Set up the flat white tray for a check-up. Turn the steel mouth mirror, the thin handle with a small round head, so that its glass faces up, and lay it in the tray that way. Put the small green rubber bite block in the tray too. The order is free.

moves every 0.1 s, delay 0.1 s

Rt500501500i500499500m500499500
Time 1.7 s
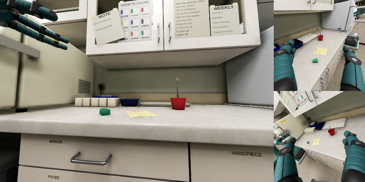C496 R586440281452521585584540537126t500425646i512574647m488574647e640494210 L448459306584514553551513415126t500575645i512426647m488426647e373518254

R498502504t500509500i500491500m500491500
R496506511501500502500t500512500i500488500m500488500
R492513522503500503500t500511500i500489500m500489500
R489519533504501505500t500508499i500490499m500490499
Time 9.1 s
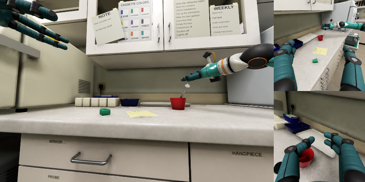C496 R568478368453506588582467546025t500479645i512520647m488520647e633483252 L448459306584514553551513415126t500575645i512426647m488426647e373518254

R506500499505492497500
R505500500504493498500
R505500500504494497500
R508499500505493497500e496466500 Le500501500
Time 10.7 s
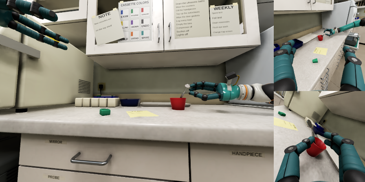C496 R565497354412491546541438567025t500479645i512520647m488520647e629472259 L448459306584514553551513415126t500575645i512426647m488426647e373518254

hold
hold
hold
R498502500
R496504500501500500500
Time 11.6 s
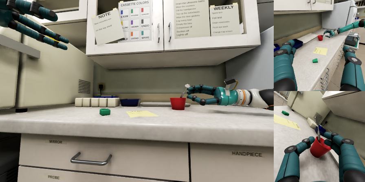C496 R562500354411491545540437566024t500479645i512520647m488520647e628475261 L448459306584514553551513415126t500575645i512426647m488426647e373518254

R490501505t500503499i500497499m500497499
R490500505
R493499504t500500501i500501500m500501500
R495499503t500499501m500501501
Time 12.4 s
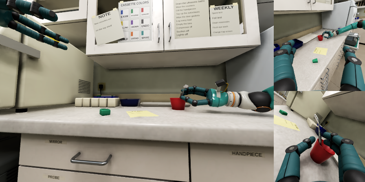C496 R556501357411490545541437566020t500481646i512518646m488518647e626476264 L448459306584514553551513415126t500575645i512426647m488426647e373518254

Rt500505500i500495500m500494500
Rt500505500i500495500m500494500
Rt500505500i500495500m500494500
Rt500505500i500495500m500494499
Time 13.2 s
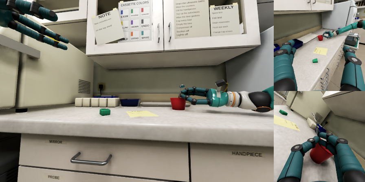C496 R556501357411490545541437566000t500494646i512506647m488505647e626476264 L448459306584514553551513415126t500575645i512426647m488426647e373518254

Rt500504499i500497499m500497499
hold
Rm500497499
Rt500503499
Rt500502499
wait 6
R500497500497501500500
R500493500494501500500
R501489501490501500500
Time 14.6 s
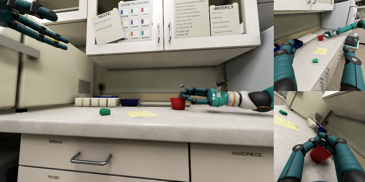C496 R556500357412491546542439567000t500495645i512505646m488504647e627474263 L448459306584514553551513415126t500575645i512426647m488426647e373518254

R501488504486502500500
R501488507484502500500
R500489509483502501500
R501491511483502501500
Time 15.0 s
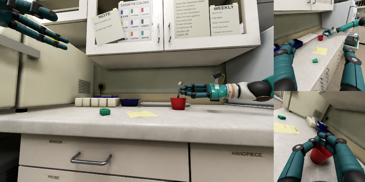C496 R557495359413501549543454578000t500495645i512505646m488504647e626467263 L448459306584514553551513415126t500575645i512426647m488426647e373518254

R501492512483502500500e491480506
R500493512482502500500e490479507
R500493512482502501500e487478510
R501495513483502501500e485479511
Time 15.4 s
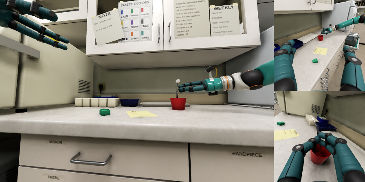C496 R557492364414514550546476586000t500495645i512505646m488504647e622458266 L448459306584514553551513415126t500575645i512426647m488426647e373518254

R501494514483502500500
R501497513483502500500
R500497512485502500500
R500498509488502500500
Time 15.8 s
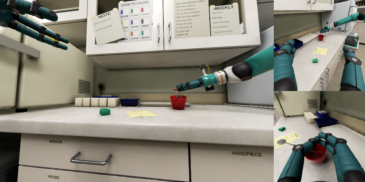C496 R558490370416527547549500587000t500495645i512505646m488504647e615452272 L448459306584514553551513415126t500575645i512426647m488426647e373518254

R500499506492501500500
R501500502
hold
hold
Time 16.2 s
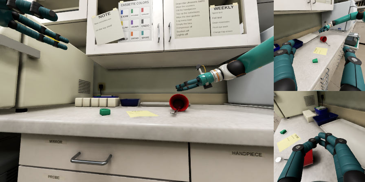C496 R558490372416530546550507587000t500495645i512505646m488504647e613450273 L448459306584514553551513415126t500575645i512426647m488426647e373518254

hold
hold
hold
hold
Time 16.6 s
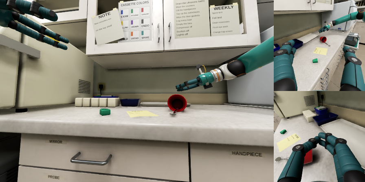C496 R558490372416530546550506587000t500495645i512505646m488504647e613450273 L448459306584514553551513415126t500575645i512426647m488426647e373518254

hold
hold
hold
hold
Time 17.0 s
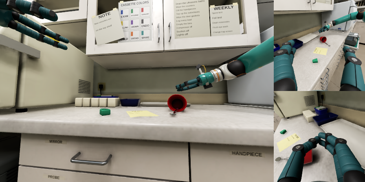C496 R558490372416530546550506587000t500495645i512505646m488504647e613450273 L448459306584514553551513415126t500575645i512426647m488426647e373518254

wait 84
Rt500499501i500502501m500501501
Rt500485505i500514504m500516505
Rt500461508i500539507m500541506
Rt500441502i500560501m500554502
Rt500450497i500548498m500551497
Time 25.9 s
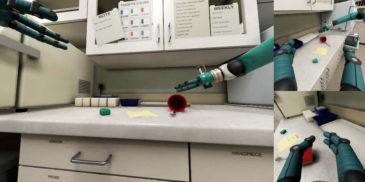C496 R558490372416530546550506587082t500450653i512550653m488547653e613450273 L448459306584514553551513415126t500575645i512426647m488426647e373518254

Ri500530495
Rt500483494i500517495m500519495
hold
Rm500505498
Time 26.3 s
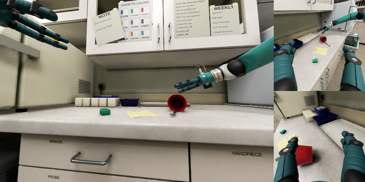C496 R558490372416530546550506587126t500427647i512572648m488572648e613450273 L448459306584514553551513415126t500575645i512426647m488426647e373518254

R499500499499502501500t500506499i500494499m500494499
R498500496498504501500t500511499i500489499m500489499
R496500491497508501500t500511499i500489499m500490499
R493499486496513501500t500509499i500490499m500490499
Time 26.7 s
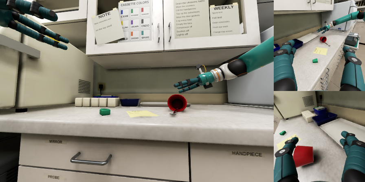C496 R557490370419530551555509583110t500436646i512563647m488563647e615448270 L448459306584514553551513415126t500575645i512426647m488426647e373518254

R492499483494516502500t500507500i500488500m500489500
R491499481494517502500t500506500i500488500m500488500
R490500480494518502500t500506500i500487500m500488500
R490500480494518502500t500506500i500488495m500488496
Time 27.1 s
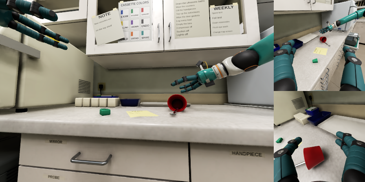C496 R553490361436534569576519562085t500445645i512547646m488548647e621444259 L448459306584514553551513415126t500575645i512426647m488426647e373518254

R491500481493518502500t500507500i500488491m500488492
R491501481493518502500t500508500i500487485m500487485e511511489
R490501481493518502500t500509497i500488488m500488487e510515494
R492501481493518501500t500510494i500489493m500490492
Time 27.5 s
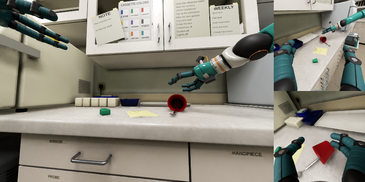C496 R549490353455540580589526537058t500455644i512530632m488531632e626448254 L448459306584514553551513415126t500575645i512426647m488426647e373518254

R491498481494518501500t500509490i500490498m500490497
R490500481494518502500t500513487i500489500m500488500
R490500482494518502500t500511490i500495500m500495500
R491499483494519502500t500509494i500495500m500495500
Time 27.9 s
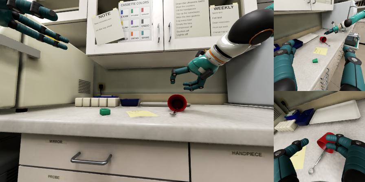C496 R546489346474545585594530513035t500468632i512521631m488521631e624447257 L448459306584514553551513415126t500575645i512426647m488426647e373518254

R491501484492517501500t500506498m500497500
R492504487489514500500t500505500
R493507492487511500500t500508500e480484515
R494511496484508500500t500504499i500499499m500499499
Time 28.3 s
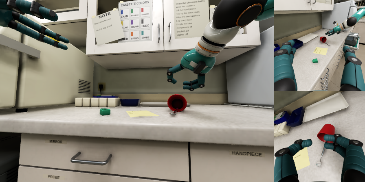C496 R543491340492558581594531487025t500476630i512518631m488518631e616441265 L448459306584514553551513415126t500575645i512426647m488426647e373517254

R495513499482506500500t500506498i500496498m500497498
R496514500481505499500t500500499i500499500m500499500
R495514499481504499500t500502499i500498499m500498499
R495514499481504500500t500501501i500502501m500501501
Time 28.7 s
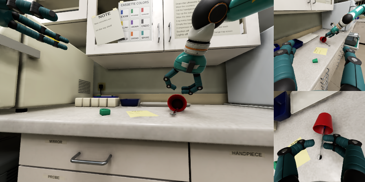C496 R541498339498578563593525472020t500479628i512516630m488517630e608438270 L448459306584514553551513415126t500575645i512426647m488426647e373518254

R495514499481504500500
R495515500481504500500
R496515500481505500500e480501516
R496515500481505500500m500501500
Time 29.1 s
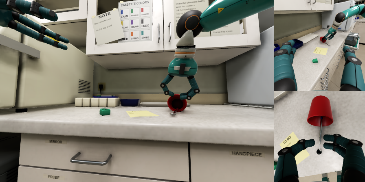C496 R539505339502592538590515460020t500481629i512518630m488517631e601439277 L448459306584514553551513415126t500575645i512426647m488426647e373518254

R496514500482504500500
R496514500482504500500
R496512501485504500500
R497509500490503499500
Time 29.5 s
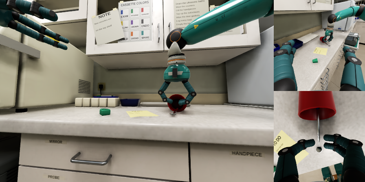C496 R537511338504599513588503452020t500481629i512518630m488518631e593443284 L448459306584514553551513415126t500575645i512426647m488426647e373518254

R499504499495501500500
R500502500498500500500
hold
R500500500
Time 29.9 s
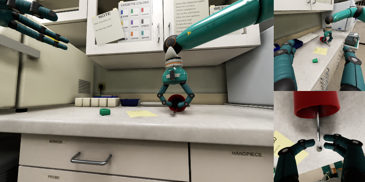C496 R537512338504600508587500451020t500481629i512518630m488518631e592444285 L448459306584514553551513415126t500575645i512426647m488426647e373518254

Rm500499500
hold
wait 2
R501501502
R502503505499500500500
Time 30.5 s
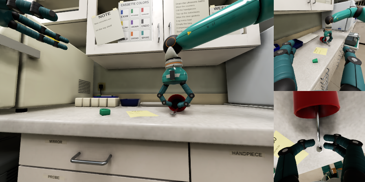C496 R537512338504600508587500451020t500481629i512518630m488517630e592444285 L448459306584514553551513415126t500575645i512426647m488426647e373518254

R503506508
R504508509499500501500
R505509508499500501500
R503509506499500501500
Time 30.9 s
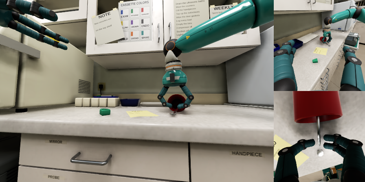C496 R539515341504600506587500451020t500481629i512518630m488517630e591446287 L448459306584514553551513415126t500575645i512426647m488426647e373518254

R501508504
R500507501
R500505500
R500504500
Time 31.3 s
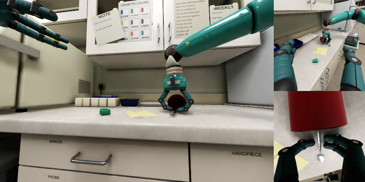C496 R539518342503600505587500451020t500481629i512518630m488517630e591448287 L448459306584514553551513415126t500575645i512426647m488426647e373518254

R500502500
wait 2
R500500500
R500501500
hold
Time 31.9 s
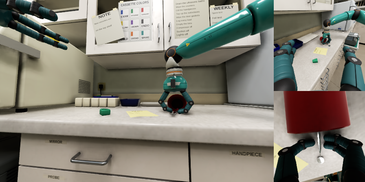C496 R539519342503600506587500451020t500481629i512518630m488517630e591448288 L448459306584514553551513415126t500575645i512426647m488426647e373518254

Rt500504500i500496500m500496500
R500501500t500505500i500495500m500495500
Ri500495500
Rt500504500i500495500m500496500
Rt500503500i500495500m500496501
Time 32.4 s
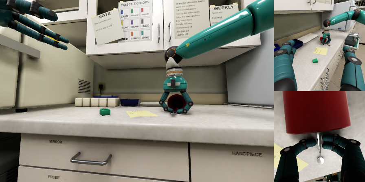C496 R539519342503600505587500451010t500485629i512513631m488513630e591449288 L448459306584514553551513415126t500575645i512426647m488426647e373518254

Rt500503500i500495500m500496501
Rt500499500i500495500m500496501
Rt500500499i500499499m500500499
Rt500503498i500499498m500499499
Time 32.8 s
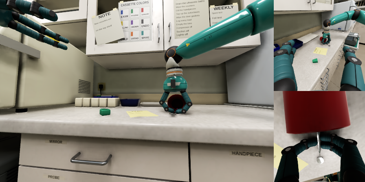C496 R539519342503600505587500451006t500486630i512509631m488509631e591449288 L448459306584514553551513415126t500575645i512426647m488426647e373518254

Rm500500499
Rt500504498i500498499m500498500
R500499500
R500498500t500503499
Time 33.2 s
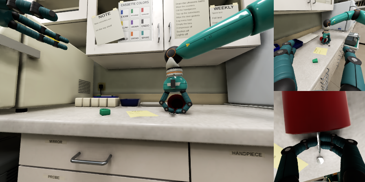C496 R539519342503600505587500451005t500487629i512510630m488510630e591449288 L448459306584514553551513415126t500575645i512426647m488426647e373518254

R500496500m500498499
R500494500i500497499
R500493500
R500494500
